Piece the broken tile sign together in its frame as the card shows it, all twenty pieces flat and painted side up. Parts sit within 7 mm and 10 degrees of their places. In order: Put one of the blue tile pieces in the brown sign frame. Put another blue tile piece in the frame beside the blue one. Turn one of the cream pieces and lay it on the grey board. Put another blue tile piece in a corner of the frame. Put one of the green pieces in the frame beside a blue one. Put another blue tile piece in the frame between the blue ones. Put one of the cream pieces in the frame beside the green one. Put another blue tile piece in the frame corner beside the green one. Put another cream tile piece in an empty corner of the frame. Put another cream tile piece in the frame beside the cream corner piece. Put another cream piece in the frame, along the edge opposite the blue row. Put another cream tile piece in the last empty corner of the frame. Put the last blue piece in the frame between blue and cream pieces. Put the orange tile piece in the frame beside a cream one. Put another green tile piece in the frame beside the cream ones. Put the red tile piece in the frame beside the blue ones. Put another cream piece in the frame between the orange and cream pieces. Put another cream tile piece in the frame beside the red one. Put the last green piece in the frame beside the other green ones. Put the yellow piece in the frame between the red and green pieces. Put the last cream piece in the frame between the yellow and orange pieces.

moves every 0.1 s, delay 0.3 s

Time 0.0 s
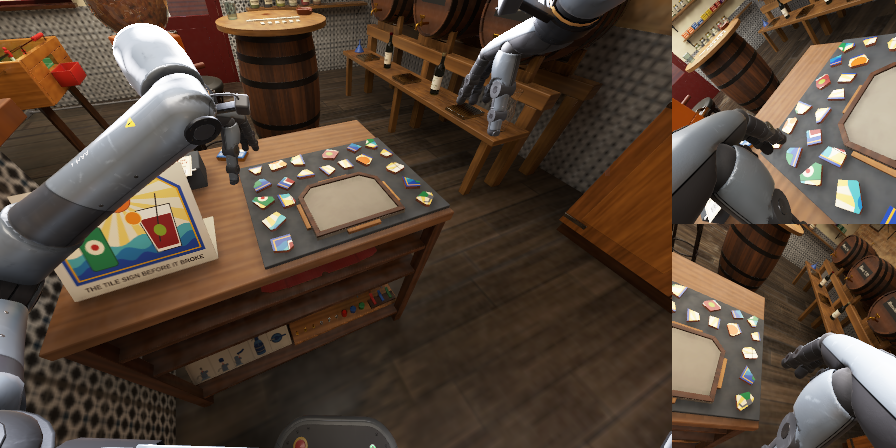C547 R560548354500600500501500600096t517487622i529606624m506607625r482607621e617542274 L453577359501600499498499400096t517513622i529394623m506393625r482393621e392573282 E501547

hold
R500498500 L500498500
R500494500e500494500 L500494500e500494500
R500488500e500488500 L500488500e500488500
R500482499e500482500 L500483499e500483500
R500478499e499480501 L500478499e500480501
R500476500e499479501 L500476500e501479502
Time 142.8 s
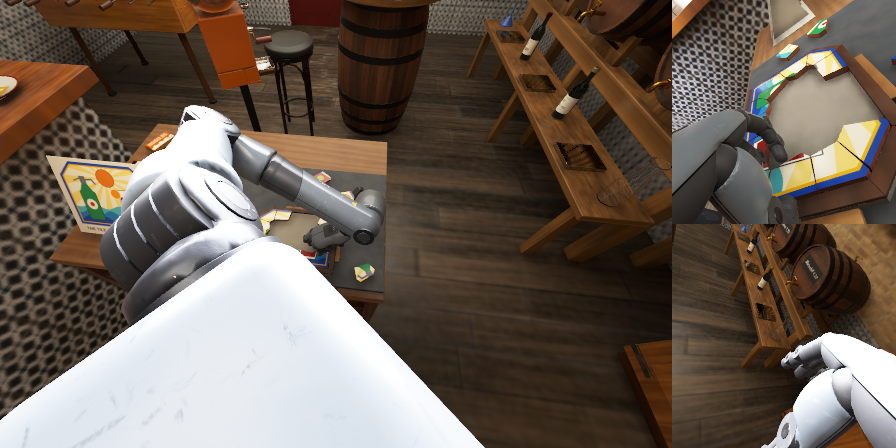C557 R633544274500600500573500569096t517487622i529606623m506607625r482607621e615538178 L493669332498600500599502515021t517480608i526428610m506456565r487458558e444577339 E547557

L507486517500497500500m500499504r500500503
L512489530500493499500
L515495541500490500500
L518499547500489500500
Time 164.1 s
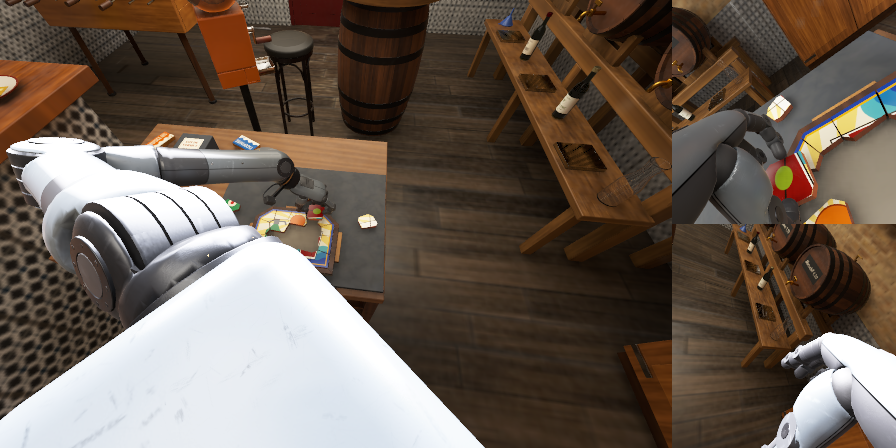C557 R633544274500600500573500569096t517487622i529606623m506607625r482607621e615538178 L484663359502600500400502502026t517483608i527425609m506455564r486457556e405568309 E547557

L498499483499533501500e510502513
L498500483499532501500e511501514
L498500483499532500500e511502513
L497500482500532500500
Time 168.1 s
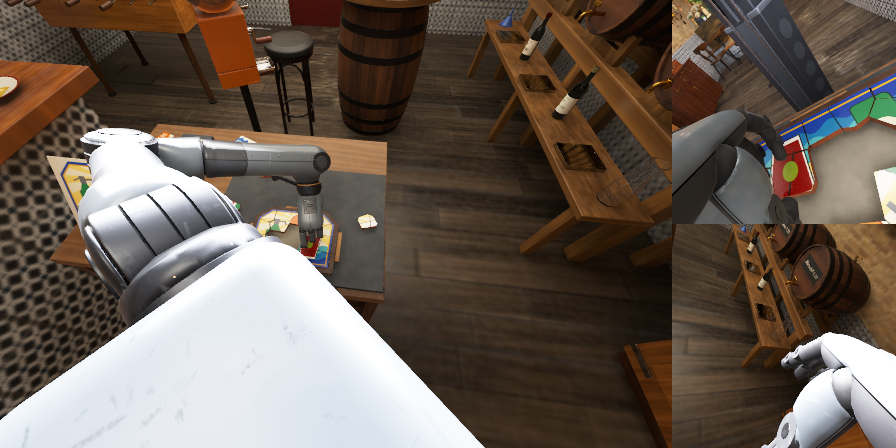C557 R633544274500600500573500569096t517487622i529606623m506607625r482607621e615538178 L480663340500600498482502598024t517481608i526426609m506456575r487460566e417574322 E547557

L496499526500469499500i500499500e493496494
L497499527501469500500m500500501r500500501
L497500526501469500500
L497500526500469499500
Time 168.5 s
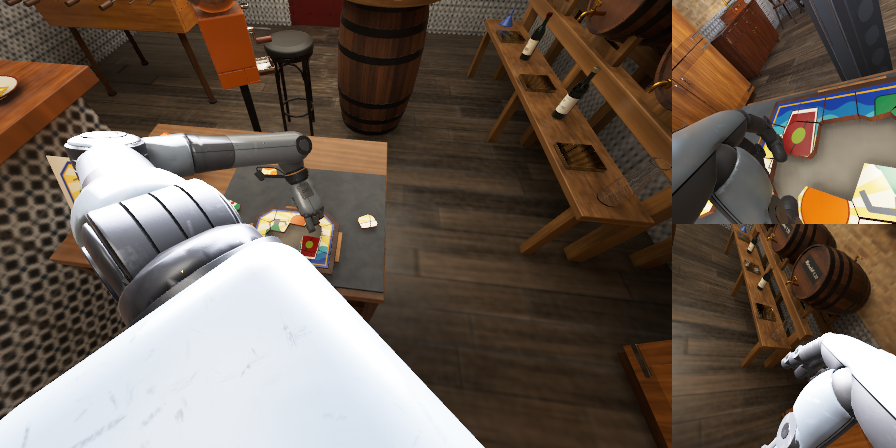C557 R633544274500600500573500569096t517487622i529606623m506607625r482607621e615538178 L479663351501600498439502579021t517480607i526428609m506456574r487460566e414573319 E547557

L497499526500469499500
L496500527501469500500e494496494
L496500526501469500500e494494495
L497502526501469499500e496496497
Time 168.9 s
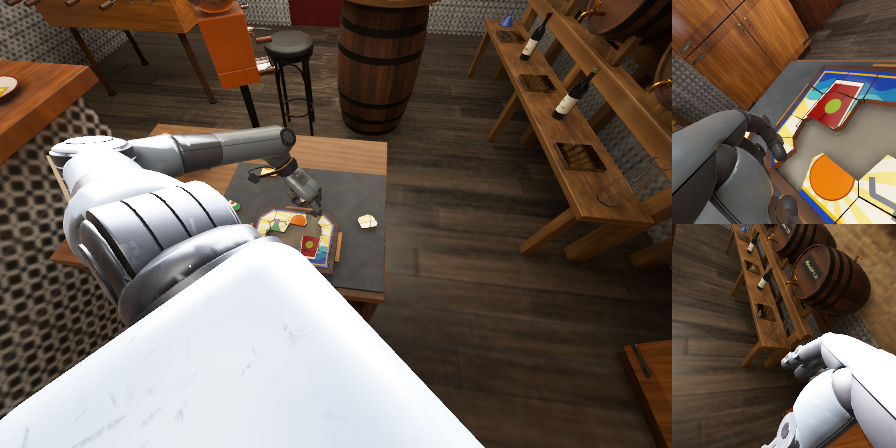C557 R633544274500600500573500569096t517487622i529606623m506607625r482607621e615538178 L477663363502600498410502543022t517480607i526427609m506456575r487460567e411573316 E547557

L497506526501469499500
L497508524501471500500
L497508521500475500500
L498506516501482500500
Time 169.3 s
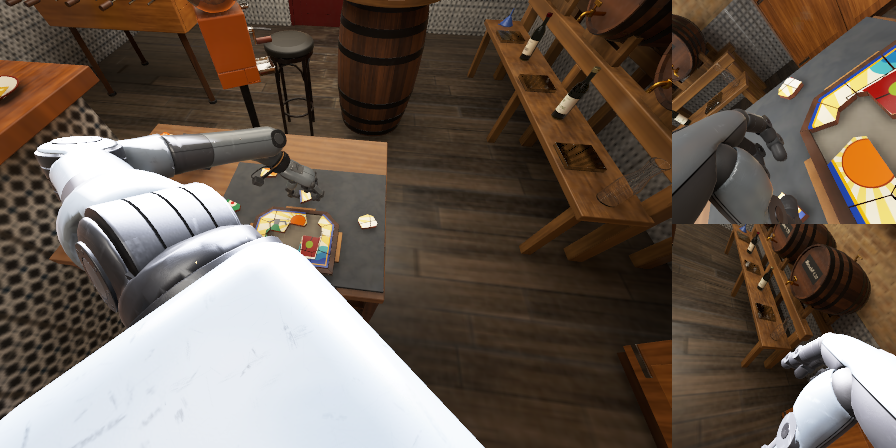C557 R633544274500600500573500569096t517487622i529606623m506607625r482607621e615538178 L476664375502600499400502497022t517480607i526427609m506456575r487460567e409571314 E547557

L499504510501488500500
L500502504
hold
hold
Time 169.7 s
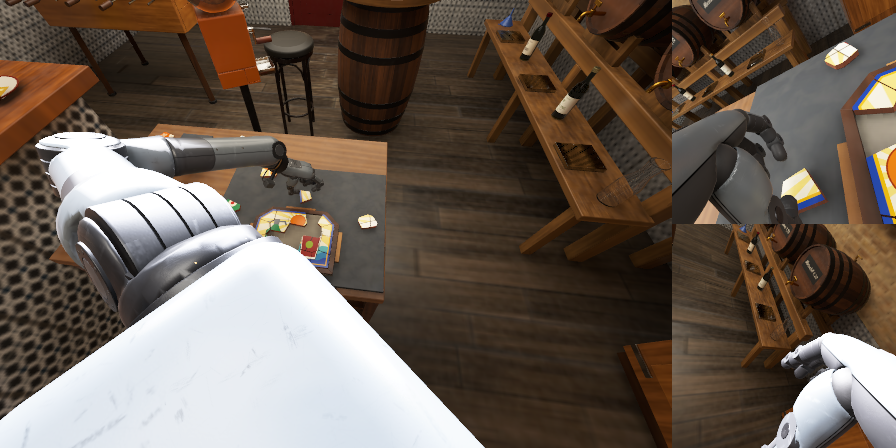C557 R633544274500600500573500569096t517487622i529606623m506607625r482607621e615538178 L474667383502600500406502465022t517480607i526427609m506456575r487460567e409570315 E547557

L500500499500500500500
hold
L500501500
L498507500
L496513499500499500500
L497513500
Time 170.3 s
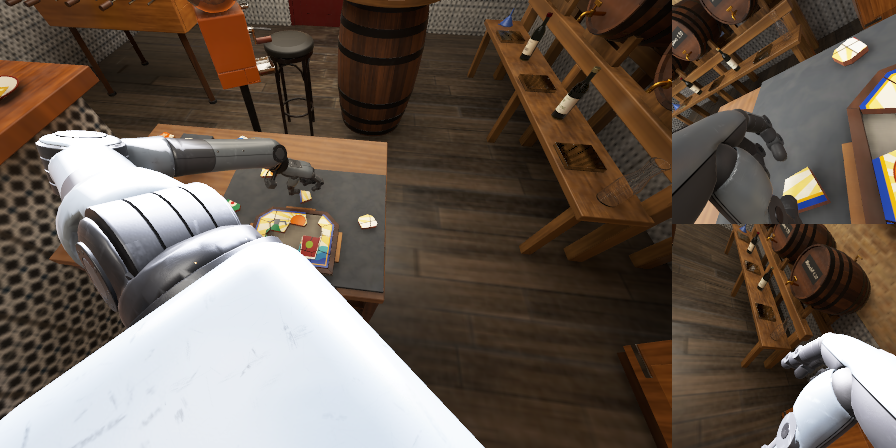C557 R633544274500600500573500569096t517487622i529606623m506607625r482607621e615538178 L474667383502600500407502462022t517480607i526427609m506456575r487460567e409570315 E547557

L498509500t500497500i500503500
L500504500t500495500i500505500
hold
L500500500i500505500
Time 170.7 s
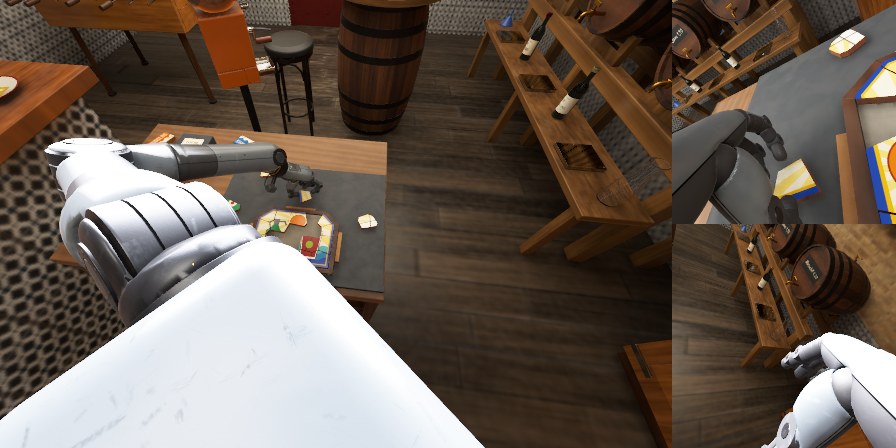C557 R633544274500600500573500569096t517487622i529606623m506607625r482607621e615538178 L473672383502600500408502461022t517480607i526427609m506456575r487460567e410573314 E547557

Lt500501500i500501500
Lt500499499i500503498m500500498r500500498
Lt501496498i500505497m500500497r500500497
hold
Lt501494498i500507498m500500497r500500497
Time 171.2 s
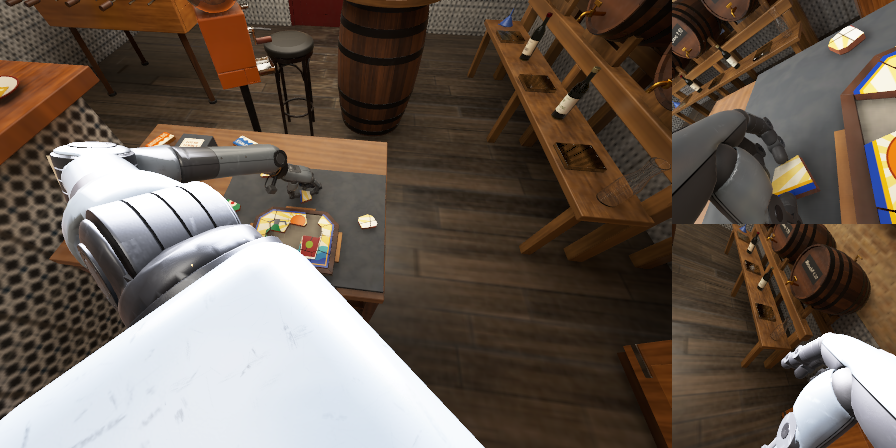C557 R633544274500600500573500569096t517487622i529606623m506607625r482607621e615538178 L473673383502600500408502461017t517478608i526431609m506456575r487460567e410574315 E547557

Lm500500497r500500497
L500499500m500500497
L500493500m500500497r500500497
L501487499500501500500e497486503
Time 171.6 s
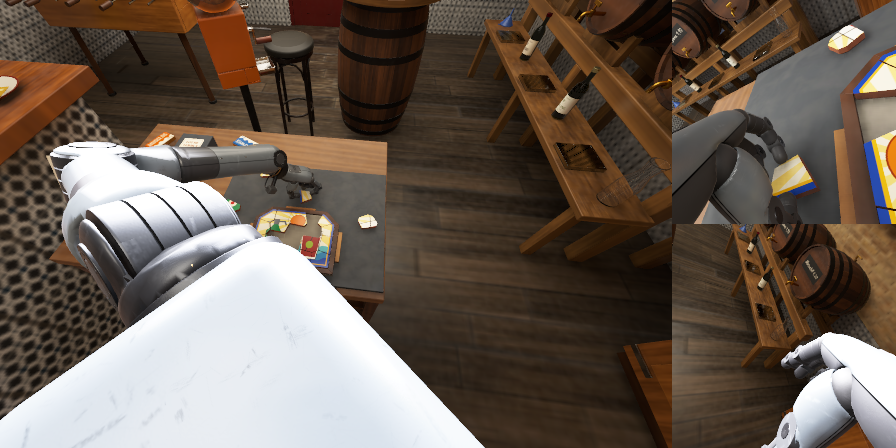C557 R633544274500600500573500569096t517487622i529606623m506607625r482607621e615538178 L473673383502600500408502461017t517477607i526431609m506456571r487460563e410574314 E547557

L502482496500507500500m500500497r500500497
L503480492500514500500
L504484488500523500500m500500497r500499498
L505490485500529501500
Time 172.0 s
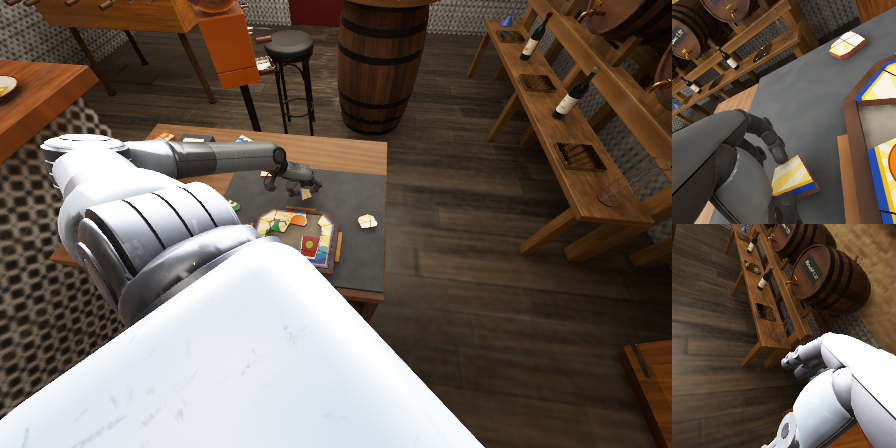C557 R633544274500600500573500569096t517487622i529606623m506607625r482607621e615538178 L473669383502600500407502463017t517477608i526431609m506456568r487460560e410571315 E547557

L506495485500532500500
L506498484499533500500m500499498r500499499
L506500484499533501500e513507512
L506500484500532501500e514504515
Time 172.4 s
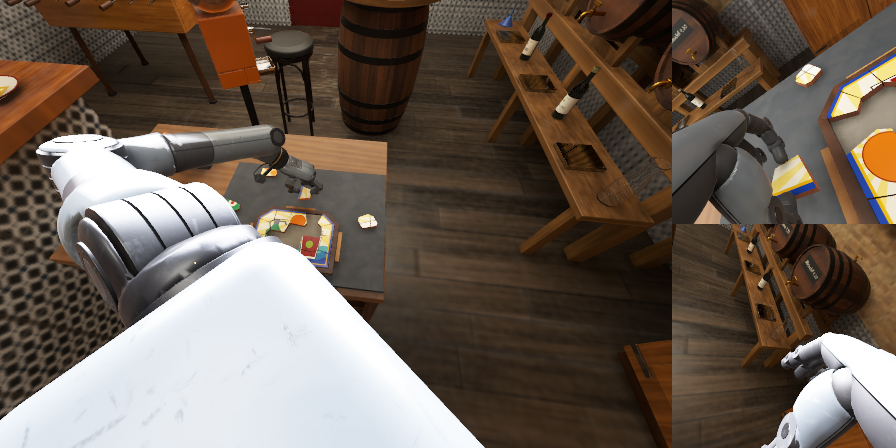C557 R633544274500600500573500569096t517487622i529606623m506607625r482607621e615538179 L475663378502600501400502498017t517477608i526431609m506456565r487459558e409571315 E547557

L506500484500532500500
L505500484499532500500
L506500484499532501500
L506500484500532501500
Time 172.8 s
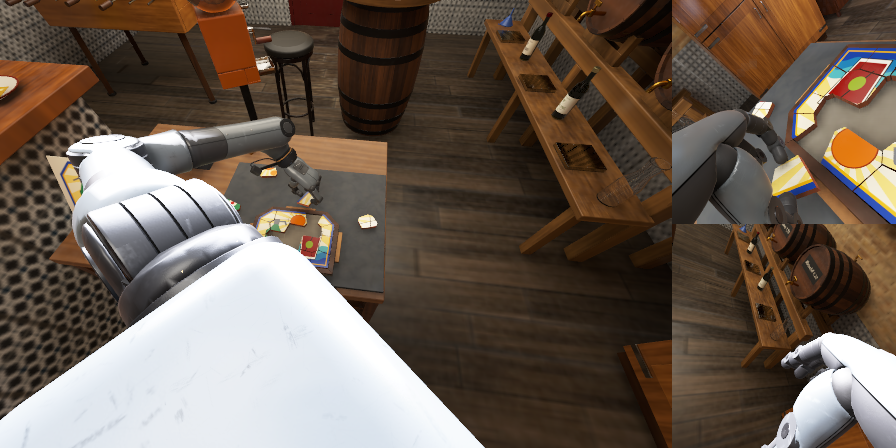C557 R633544274500600500573500569096t517487622i529606623m506607625r482607621e615538178 L478663371502600500411502545018t517477608i526431609m506455563r487458557e414575319 E547557

L506500484500532501500
L506500484500532501500
L505502485500529501500
L504505486500525501500
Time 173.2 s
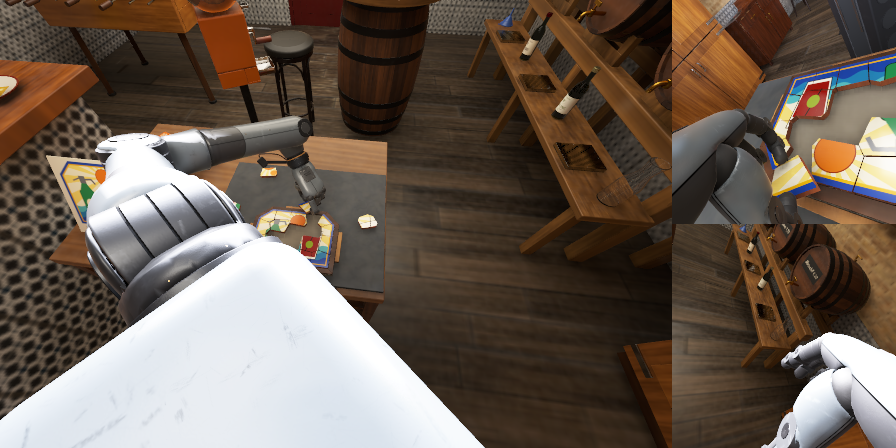C557 R633544274500600500573500569096t517487622i529606623m506607625r482607621e615538178 L481663364501600499442502581018t517477608i526431609m506455563r487458557e420577323 E547557

L504505490499519500500
L503504494499512500500
L501502497500506500500
hold
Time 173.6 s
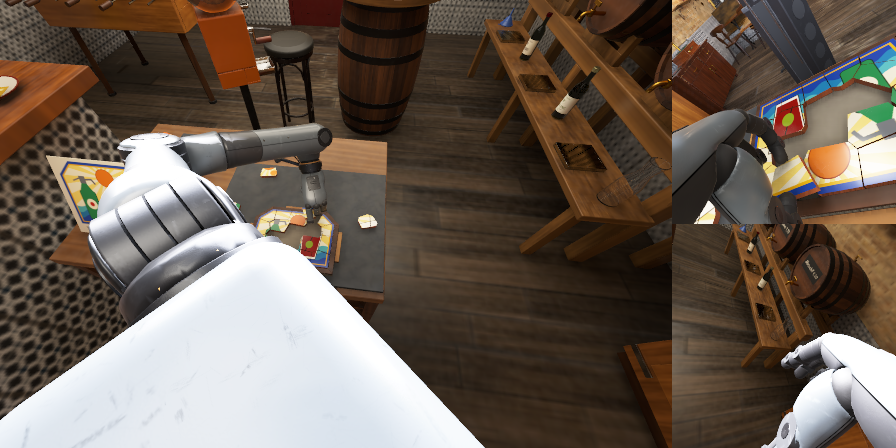C557 R633544274500600500573500569096t517487622i529606623m506607625r482607621e615538178 L483664357500600498480502598018t517477608i526431609m506455563r487458557e425580326 E547557

hold
hold
L501502501500501501500
L503504501500502501500
L503505501500502500500
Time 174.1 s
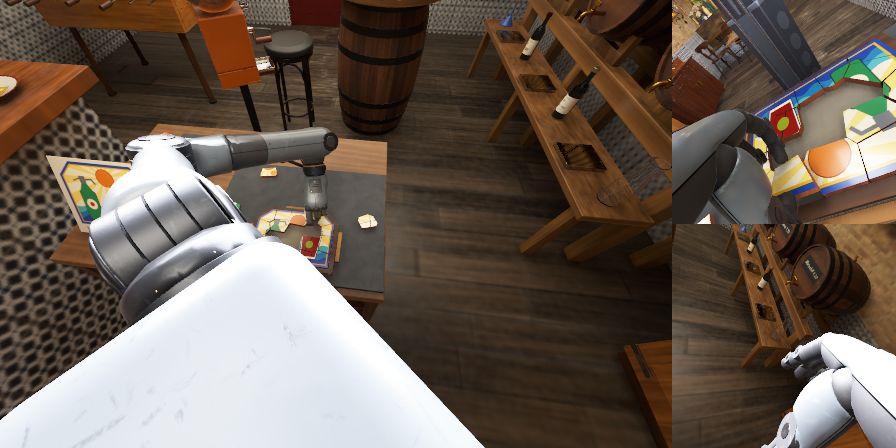C557 R633544274500600500573500569096t517487622i529606623m506607625r482607621e615538178 L483665356501600498488502599018t517477608i526431609m506455563r487458557e426581327 E547557

L501505500
L500504500
L500503499
L500503499
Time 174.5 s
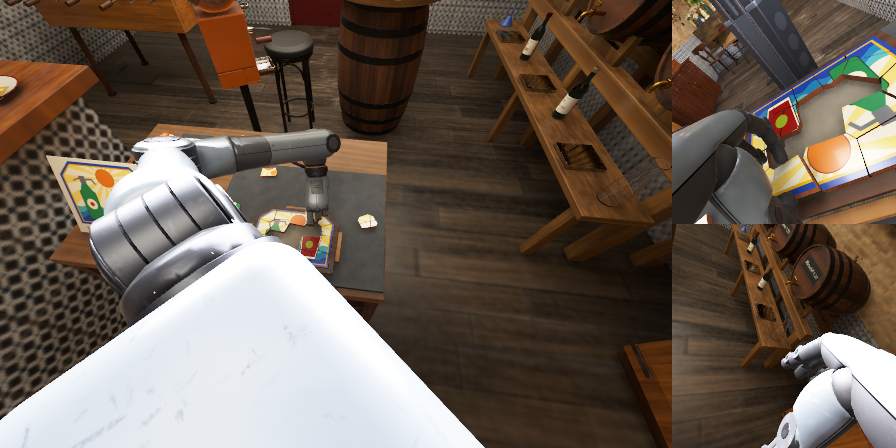C557 R633544274500600500573500569096t517487622i529606623m506607625r482607621e615538178 L484666357500600498490502599018t517477608i526431609m506455563r487458557e428582328 E547557

L499504499
L500504500
Lt500496499i500505498r500499500
L500501500t500499500i500502500
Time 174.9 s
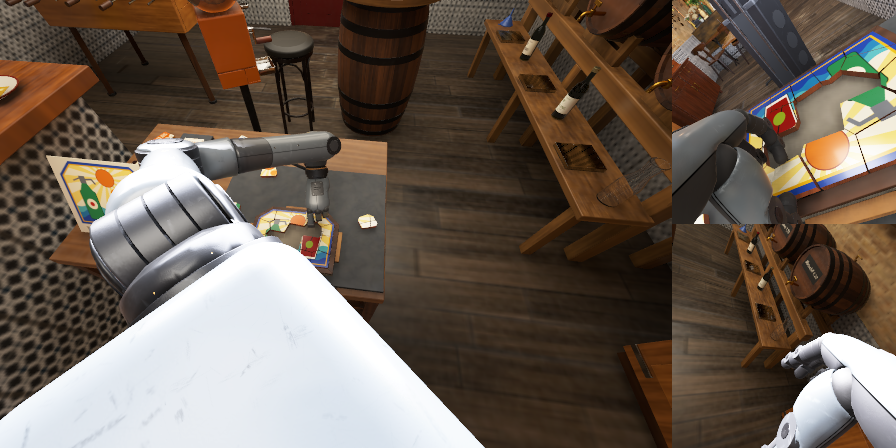C557 R633544274500600500573500569096t517487622i529606623m506607625r482607621e615538178 L484668357500600498490502599018t517477608i526431609m506455563r487458557e429583328 E547557

Lt500501500i500499500r500501500
Lt500502500i500498500r500501500
Lt500503500i500497500
Lt500502500m500501502r500500502
